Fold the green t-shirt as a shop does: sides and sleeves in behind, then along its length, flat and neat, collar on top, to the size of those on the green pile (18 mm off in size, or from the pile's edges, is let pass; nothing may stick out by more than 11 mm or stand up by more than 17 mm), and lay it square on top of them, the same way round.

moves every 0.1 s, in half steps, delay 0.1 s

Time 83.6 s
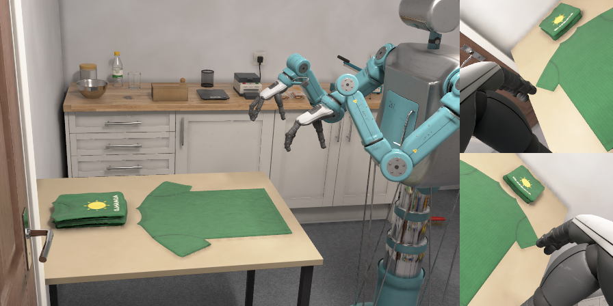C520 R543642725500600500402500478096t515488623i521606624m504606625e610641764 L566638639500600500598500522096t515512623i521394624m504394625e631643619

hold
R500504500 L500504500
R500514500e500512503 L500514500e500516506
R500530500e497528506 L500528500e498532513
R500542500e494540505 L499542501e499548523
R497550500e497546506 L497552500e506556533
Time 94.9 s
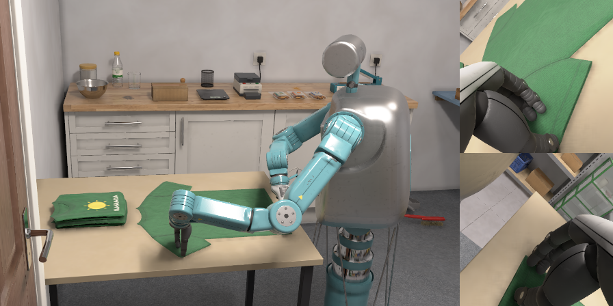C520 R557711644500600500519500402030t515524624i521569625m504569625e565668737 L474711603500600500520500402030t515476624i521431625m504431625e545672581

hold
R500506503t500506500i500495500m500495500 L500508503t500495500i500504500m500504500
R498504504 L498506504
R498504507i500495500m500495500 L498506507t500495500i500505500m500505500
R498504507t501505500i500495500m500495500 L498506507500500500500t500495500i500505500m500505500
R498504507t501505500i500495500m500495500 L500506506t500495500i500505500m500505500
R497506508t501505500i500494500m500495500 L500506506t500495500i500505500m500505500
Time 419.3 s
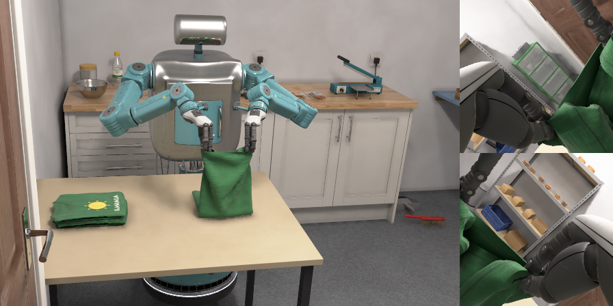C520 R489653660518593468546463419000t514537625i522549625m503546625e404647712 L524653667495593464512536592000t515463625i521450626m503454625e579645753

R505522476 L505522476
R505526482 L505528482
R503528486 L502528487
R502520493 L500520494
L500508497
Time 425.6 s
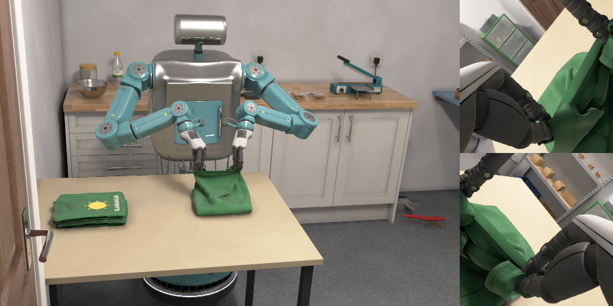C520 R482683699508599486549484414000t514537625i522549625m503546625e397665723 L516682706498599484512517598000t515463625i521450626m503454625e584660768

R509448462493500495500 L510450464493500501500
R509446459493500495500 L510446461492500500500e502470479
R509444456493500495500 L510444458490500501500e501468477
R509444454492500494500 L509442454490500501500
R509444451490500495500 L510444449491500502500
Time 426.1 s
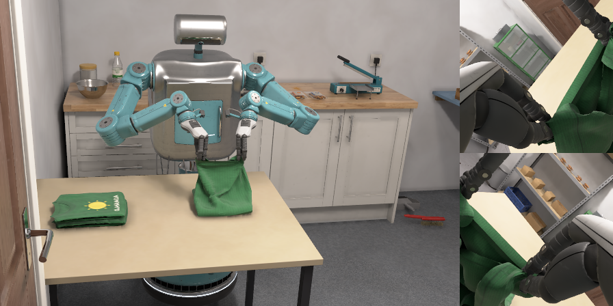C520 R484668688512597480548476416000t514537625i522549625m503546625e400658718 L519668695497597476512524596000t515463625i521450626m503454625e584653762

R509446448490500495500e509466481 L512446448490500501500
R511450447492500494500 L513452447490500501500
R511458444492500494500 L511458444490500501500
R514466441492500494500 L511464441490500501500
R514472438492500497500 L514472438490500501500
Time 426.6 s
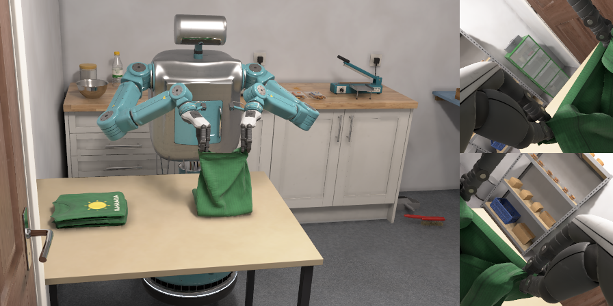C520 R487656673516595472547468418000t514537625i522549625m503546625e402651714 L522656680496595469512532594000t515463625i521450626m503454625e582648757

R514476435492500497500 L517476436490500501500
R514480433492500494500 L515480434490500501500
R514484433492500494500 L514484433490500501500
R514486433493500495500 L514488433493500501500
R512492434493500495500 L515492434493500501500e482486481
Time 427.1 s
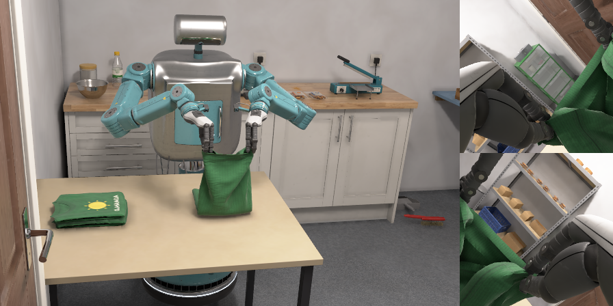C520 R491651655519592467546461420000t514537625i522549625m503546625e407648712 L525651663495592462511538592000t515463625i521450626m503454625e577645752

R514496438493500495500 L514496438492500500500e484488482
R511500441492500497500 L512502442492500500500
R512504445494500497500 L512504445493500501500
R509506448494500497500e517488495 L512506448493500501500
R510508452494500497500 L510508452493500501500
